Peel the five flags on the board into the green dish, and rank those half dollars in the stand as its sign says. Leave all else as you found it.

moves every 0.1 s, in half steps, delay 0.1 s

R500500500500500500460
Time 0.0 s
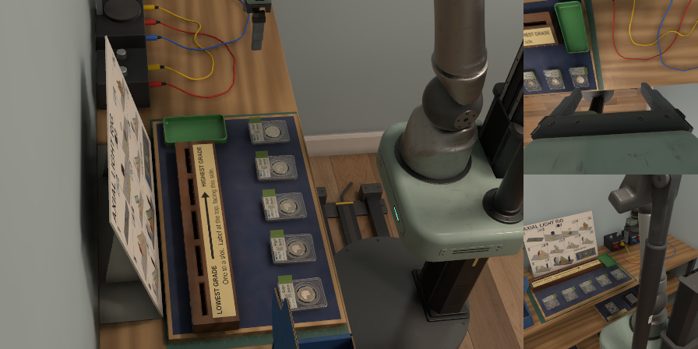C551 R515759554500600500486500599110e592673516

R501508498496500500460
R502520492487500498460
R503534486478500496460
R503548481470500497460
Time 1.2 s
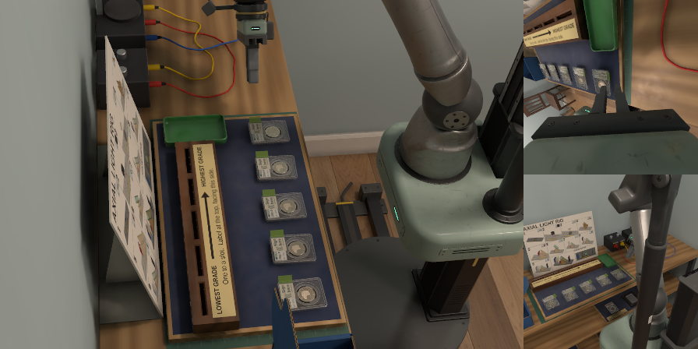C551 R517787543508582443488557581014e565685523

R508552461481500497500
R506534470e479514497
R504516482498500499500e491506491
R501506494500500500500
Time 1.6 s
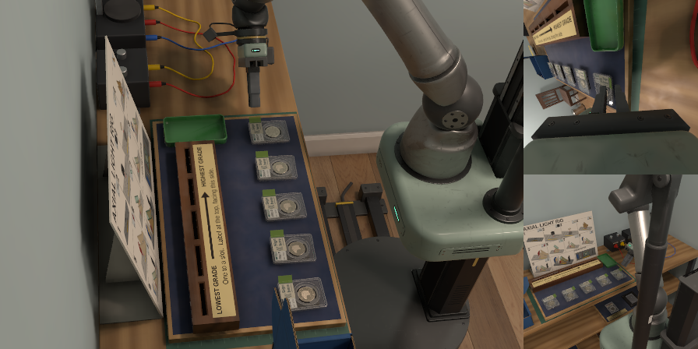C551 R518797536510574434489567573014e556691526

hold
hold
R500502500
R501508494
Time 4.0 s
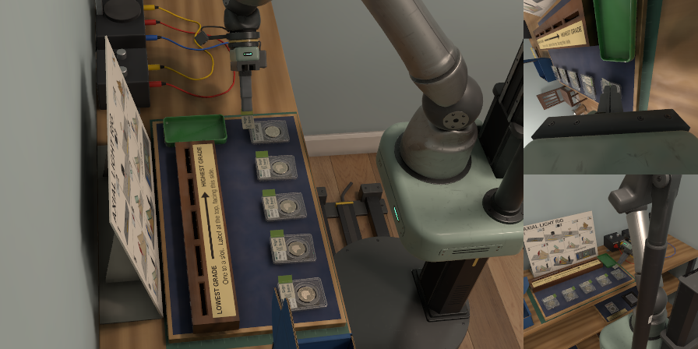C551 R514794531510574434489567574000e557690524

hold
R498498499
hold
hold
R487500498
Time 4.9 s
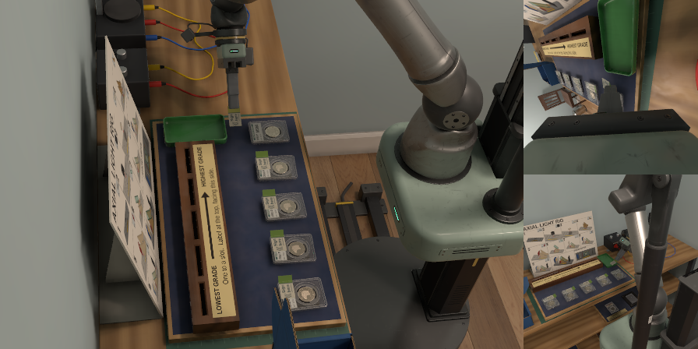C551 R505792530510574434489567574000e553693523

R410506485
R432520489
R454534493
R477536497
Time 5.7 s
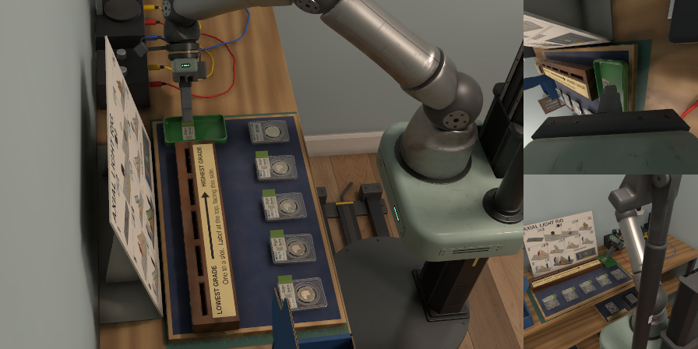C551 R483801527510574434489567573000e540707523

hold
hold
hold
hold
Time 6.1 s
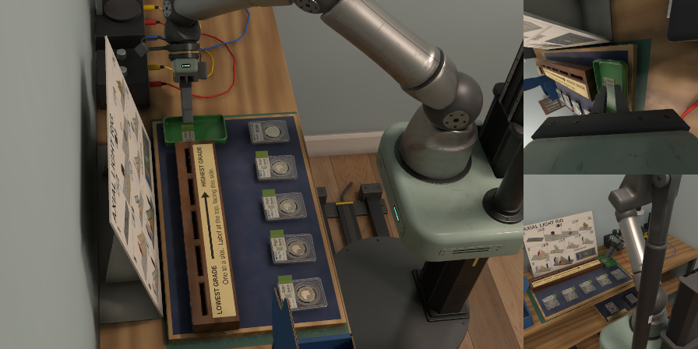C551 R483801527510574434489567574014e540707523

R503488499
R510474498
R526462493
R543460485
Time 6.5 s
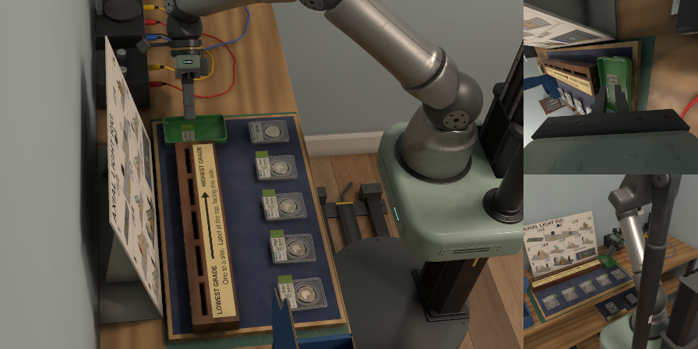C551 R485797526510574434489567574014e541705523

R566474474e547452476
R584492465500502500500
R594500459
R597502461
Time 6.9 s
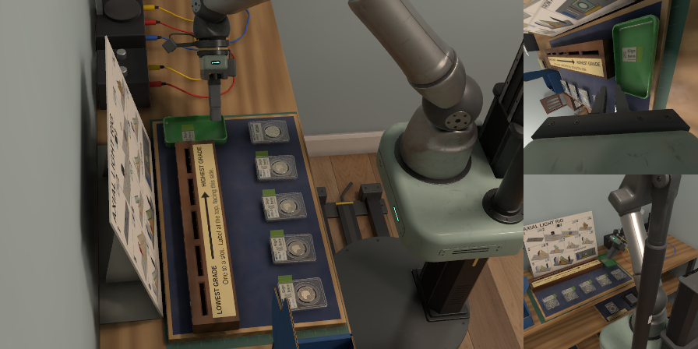C551 R501793520508574434490567574014e552694519

R591512464
R580520468
R555522478
R531518486
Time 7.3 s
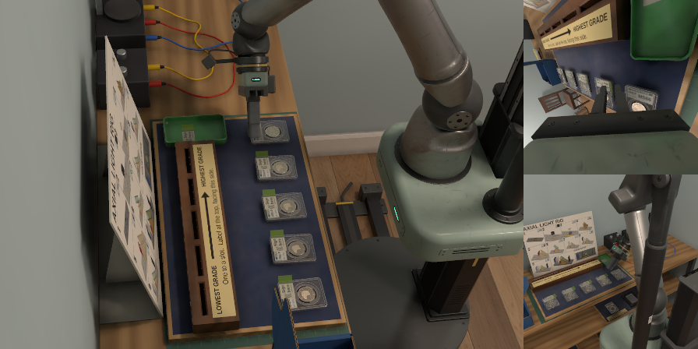C551 R520796512508574434490567574014e564685517

R513510495
hold
R500500500
hold
R501502498
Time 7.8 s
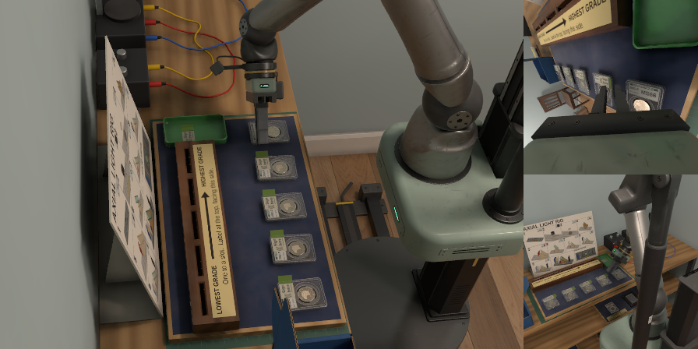C551 R522797511509574434490567574014e565684517

R502510492
R501518485500502500500
R501518485
R500514487
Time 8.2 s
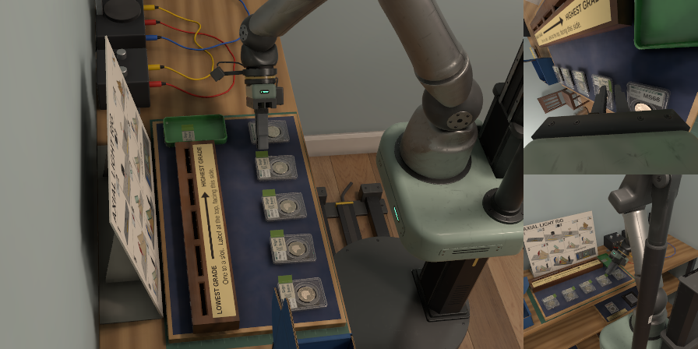C551 R523800509508574434491567574014e564685516

R500508491
R500504496
hold
hold
R500500500500500500486
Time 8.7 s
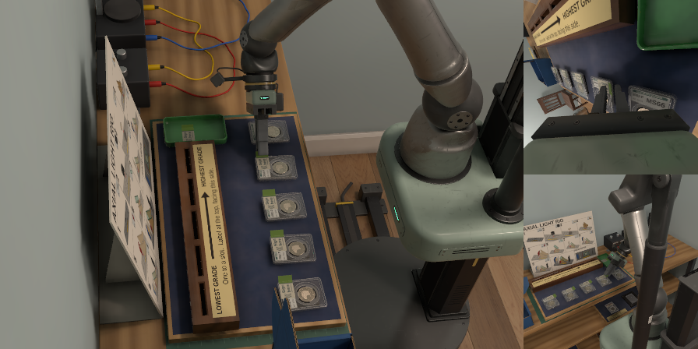C551 R523802507508574434491567574014e563686515

hold
hold
hold
hold
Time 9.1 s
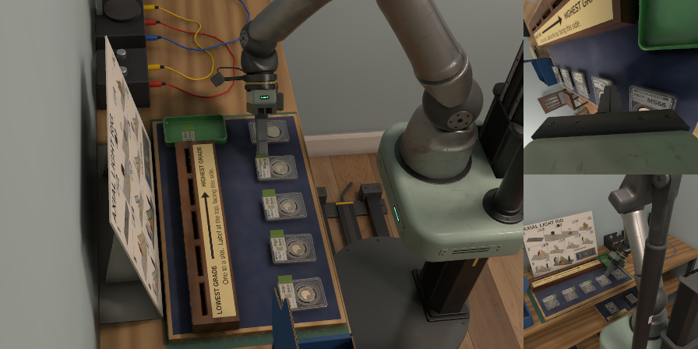C551 R523801507508574433491567573000e563686516

R499498502
R499492502
R499488502
R495486502
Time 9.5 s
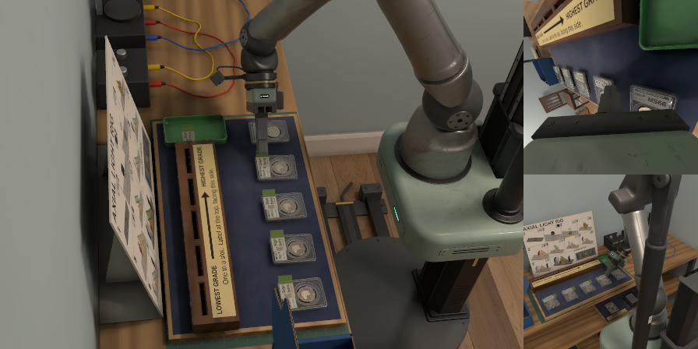C551 R523800507508574433491568573000e564685516

R480478504e504498491
R471474506
R473478505
R480484504
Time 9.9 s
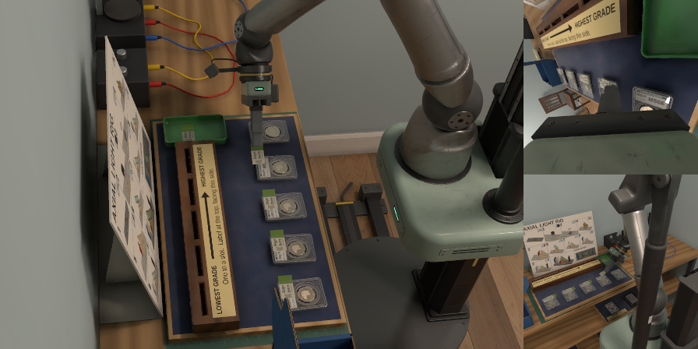C551 R519796508508574434491567574000e565685514

R488490501
hold
hold
hold
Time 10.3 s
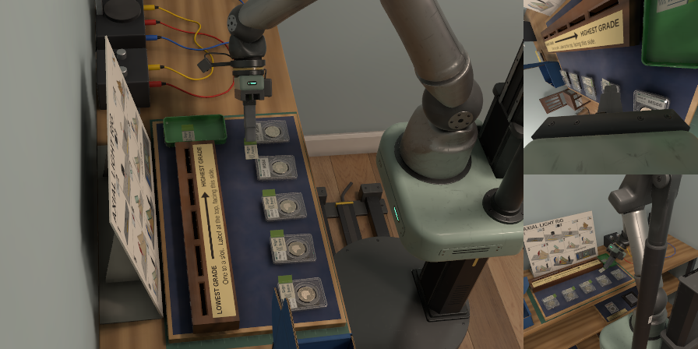C551 R516793509508574434491567574000e565685514

R490500506
R477498515
R458496526
R440494535
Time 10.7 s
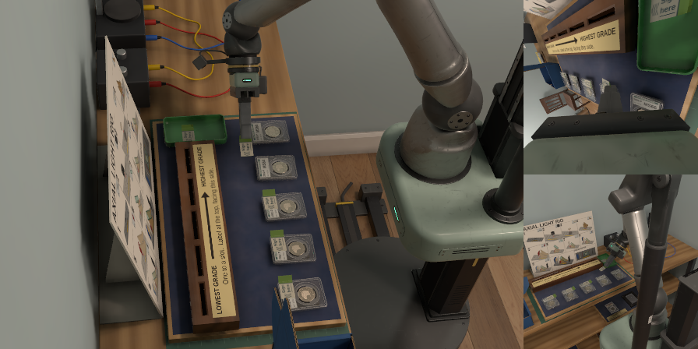C551 R513793511508574434491567574000e563686515

R426498546500498500500
R420500550
R423504547
R433510541500500500500
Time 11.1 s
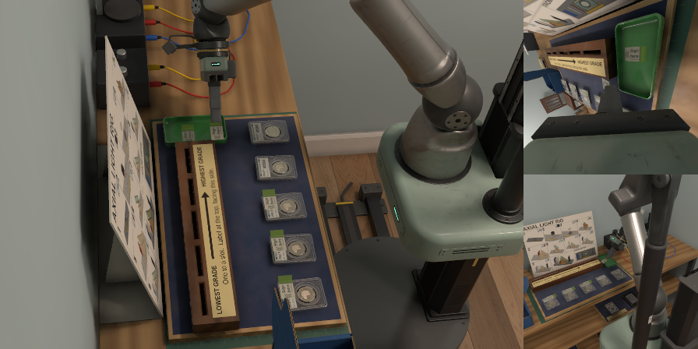C551 R496792521509574434490567574000e552693519

R452524530
R469536518
R484534510e474528503
R494526504
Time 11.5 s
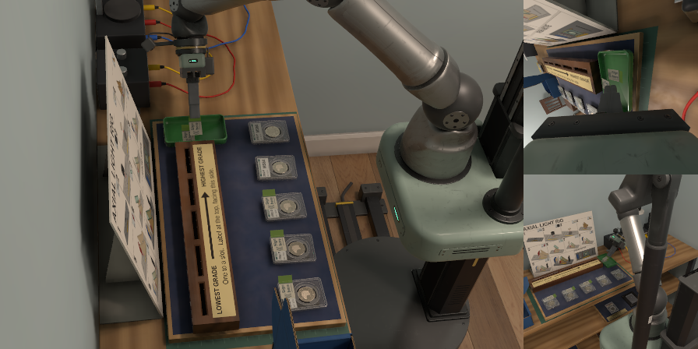C551 R487798527510574434490567574000e543703523

R498516499
R500506500500500500514
hold
hold
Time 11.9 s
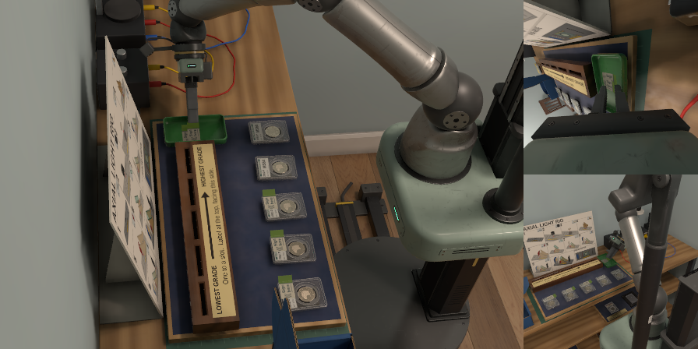C551 R486801527510574434490567573014e541705523

hold
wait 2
R503488499
R506476496
R515466487
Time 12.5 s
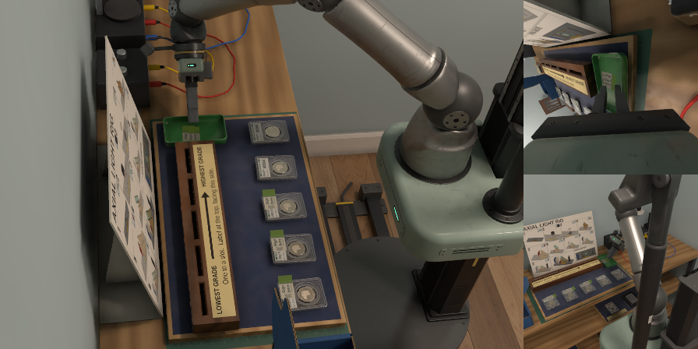C551 R486800527510574434490567574014e541705523

R528462476
R542472460
R551488445500498500500
R559496435
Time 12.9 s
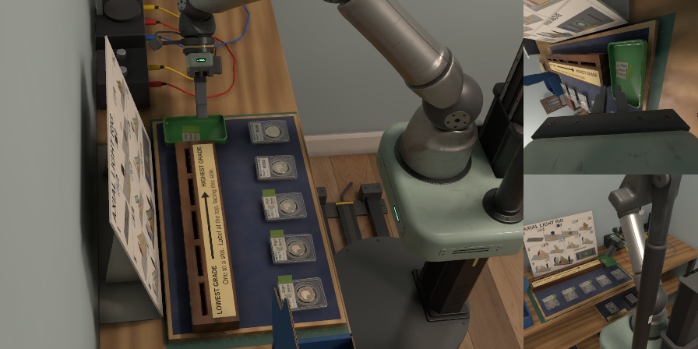C551 R492793522509574434490567574014e548697520

R565498432
R566500430e551462469
R566500430e552466472
R566500430e554468477
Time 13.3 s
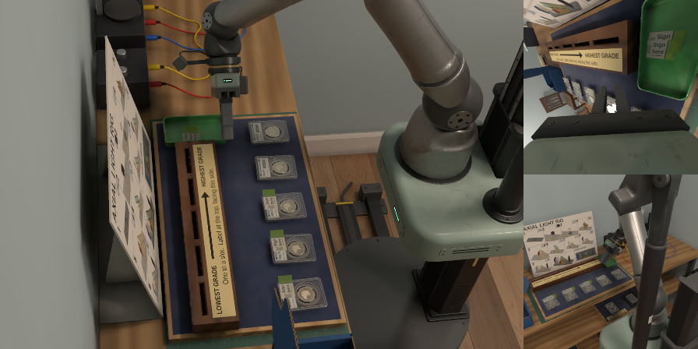C551 R506793507510574434489567574014e559688513

R565502432500498500500
R558514437
R548522448
R533520465
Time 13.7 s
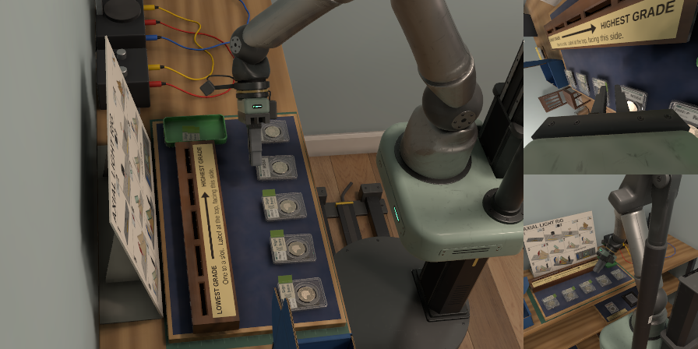C551 R520794492510574434489567574014e570682509

R520516481
R509508491
hold
R500500500
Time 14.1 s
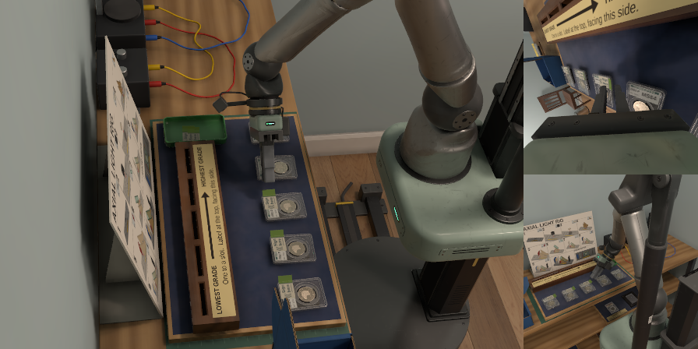C551 R525798486510574434489567574014e571681508

hold
R500502500
R501510494
R503516486
R502518483
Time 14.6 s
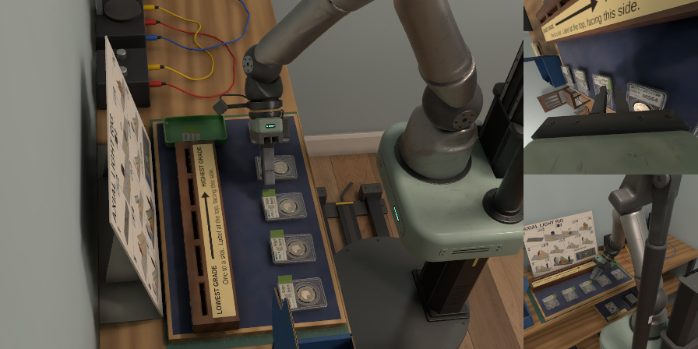C551 R526799485510574434488567573014e571682508

R502514487
R502508492
R500504496
hold
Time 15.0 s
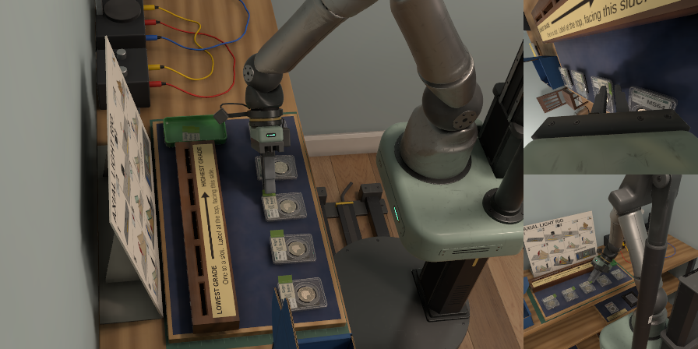C551 R526802482510574434489567573014e569683506

hold
R500500500500500500486
hold
hold
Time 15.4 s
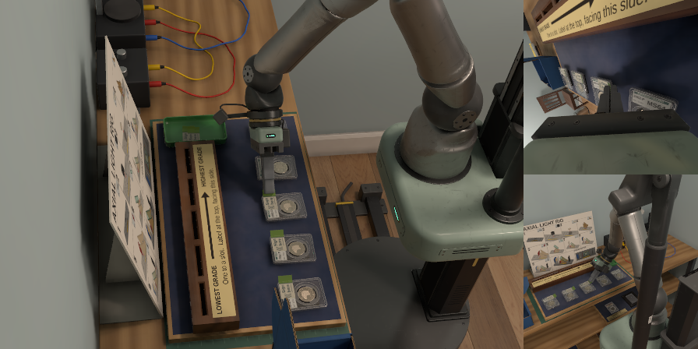C551 R526801482510574434489567573000e568683506

hold
R499502502
R499498502
R499494502
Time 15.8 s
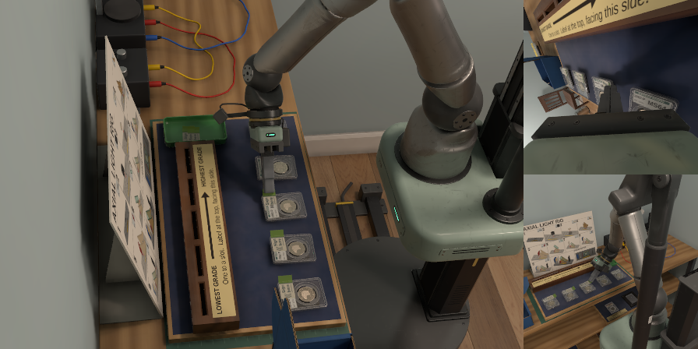C551 R526801482511574433489568573000e568683507

R499490502
R496486505
R484478505
R475472510
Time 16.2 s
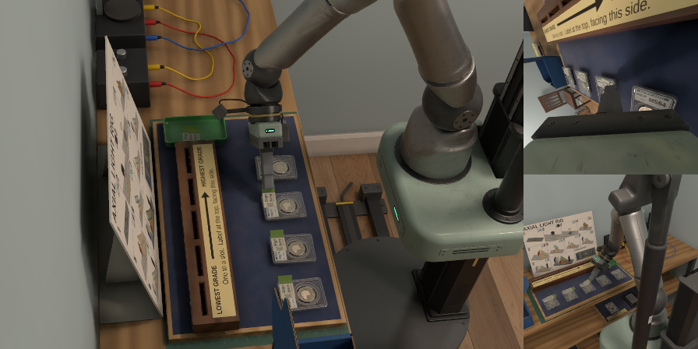C551 R525798483510574434489567573000e570682507

R475476510
R483484507
R490492502
R497496501
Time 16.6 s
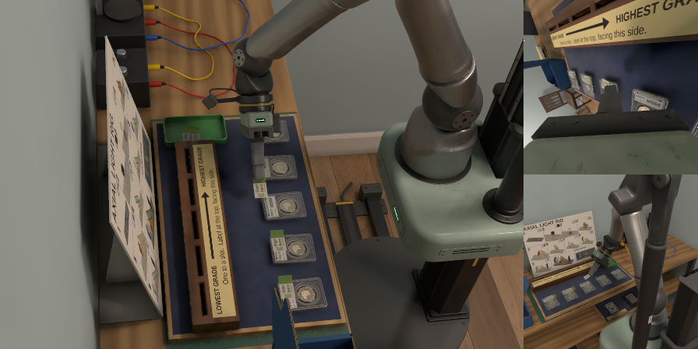C551 R520794485510574434489567574000e571681508

hold
hold
R492500512
R481498526
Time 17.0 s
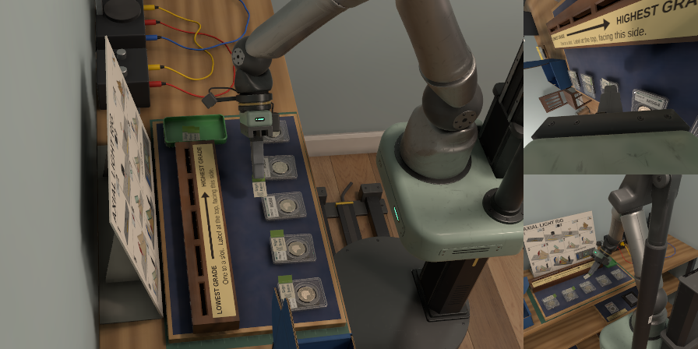C551 R520793485510574434489567573000e572681508

R464496547
R452496566
R443498579e453528515
R437498583e446532518
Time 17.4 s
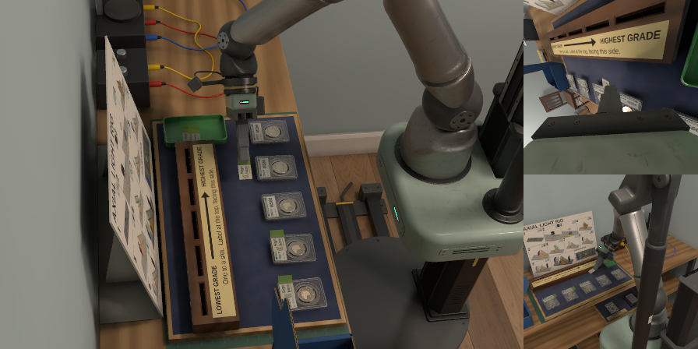C551 R511792497510574434488567573000e566684510

R437500583500502500500e446536525
R438502585e446540529
R440502582
R442506576
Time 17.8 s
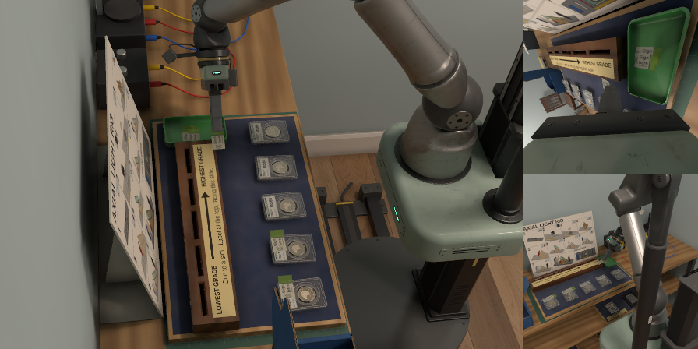C551 R497792516510574434489567574000e554692515

R457520557
R473534536
R487538518
R494532508
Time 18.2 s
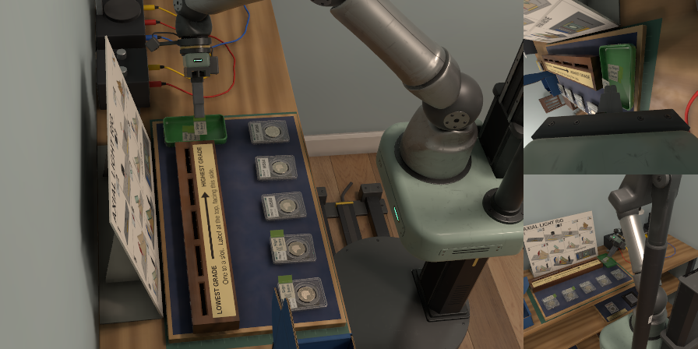C551 R489798527510574434489567573000e544701522

R497518501
R500506500500500500514
R500500500
hold
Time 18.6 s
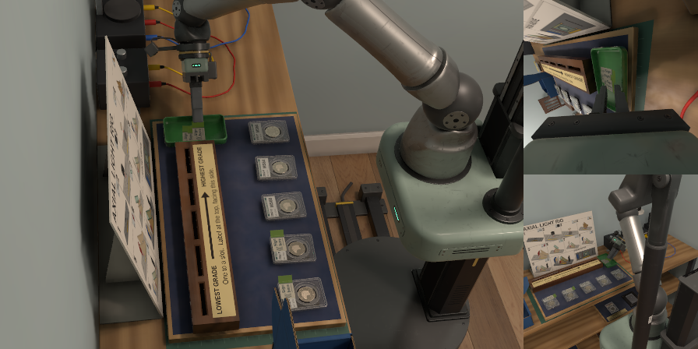C551 R489801527510574434489567573014e542704523

hold
hold
hold
R504488497
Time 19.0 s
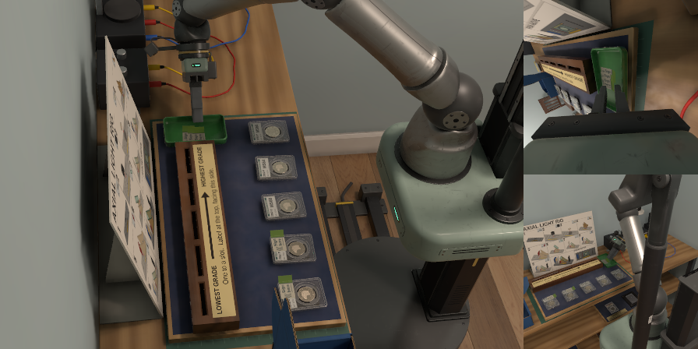C551 R489801527510574434489567573014e542704523

R509474491
R518464478
R527462462
R540474442e542458465
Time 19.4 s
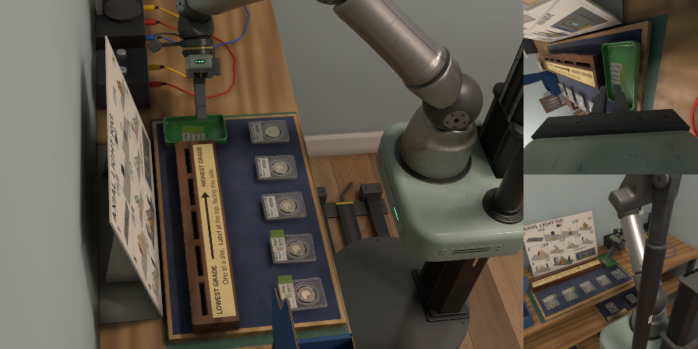C551 R491795524510574434489567573014e545700522

R549490424500502500500e545458458
R552498412
R555498411
R556500409
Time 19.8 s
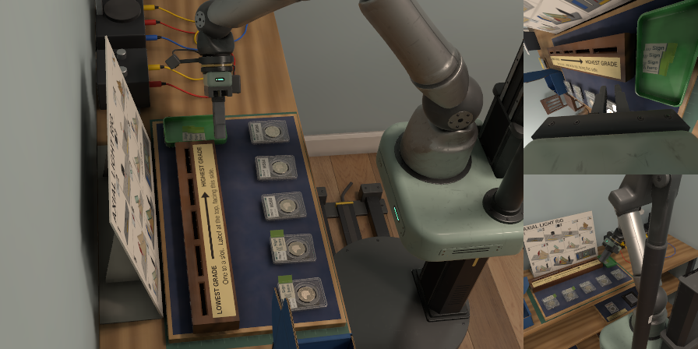C551 R502793507509574434490567574014e556691514

R554500408
R553500410
R555500411500500500500
R555500411
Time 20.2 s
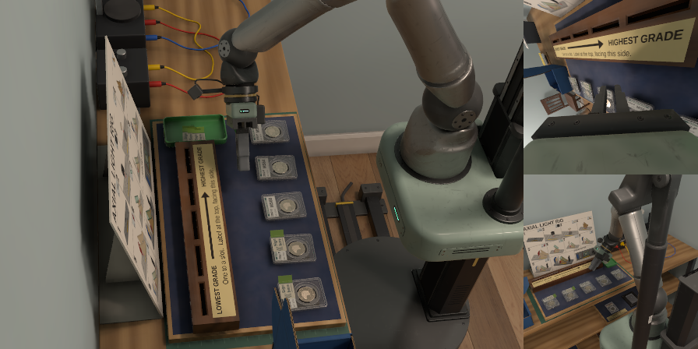C551 R514793486509574434490567574014e567684508

R555502411
R549512417
R544520428e519496476
R532520449
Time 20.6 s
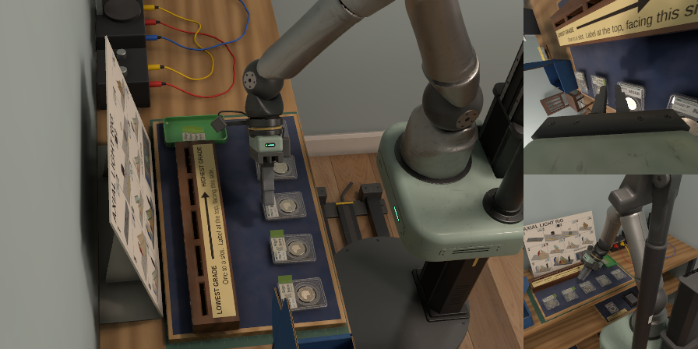C551 R526795467509574434490567574014e576680504

R519516471
R505510489
R502504496
hold
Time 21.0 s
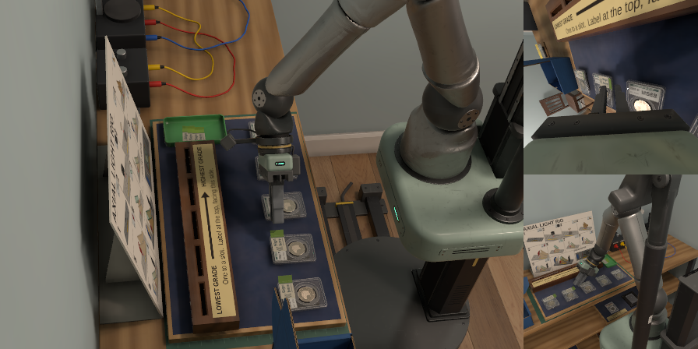C551 R529798462509574434490567574014e577680501

hold
R502508492500502500500
R501516485
R501518485
R502516487
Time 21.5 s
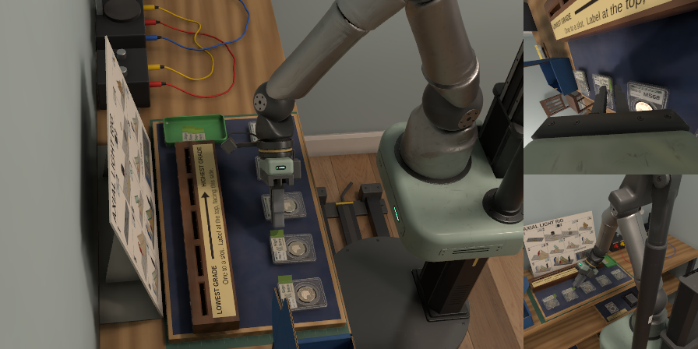C551 R530799460509574434491567574014e575681500

R502508492
R500504496
hold
R500500500500500500486
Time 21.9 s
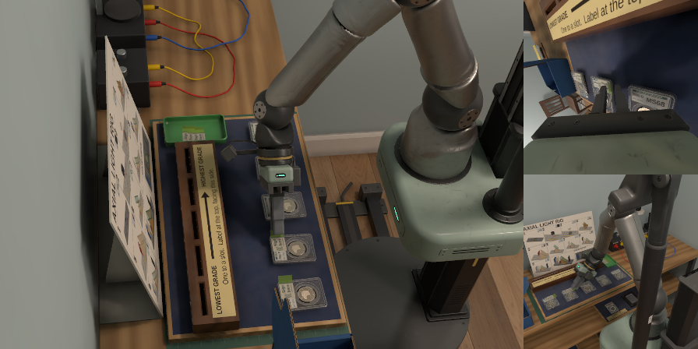C551 R530802458508574434491567574014e574682499

hold
R500500500
hold
R500500500
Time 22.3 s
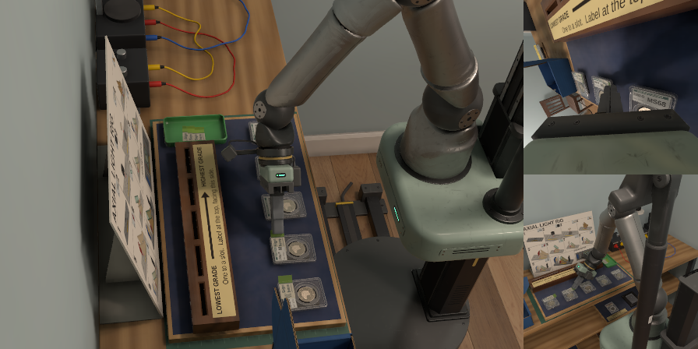C551 R530801458509574433490567573000e574682499

R500496500
R499492502
R498488504
R491482505
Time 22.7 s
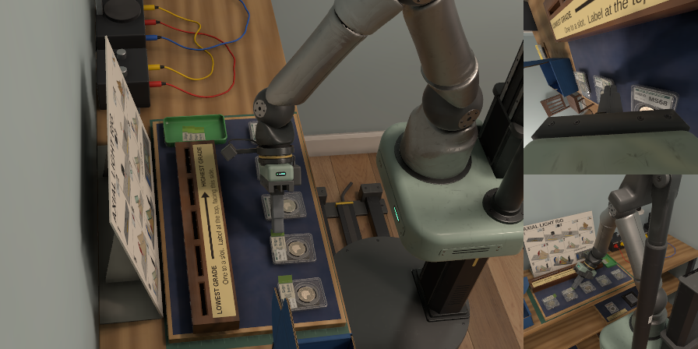C551 R530800458509574433491567573000e575681499

R480476508
R476474513
R481478511
R488488505
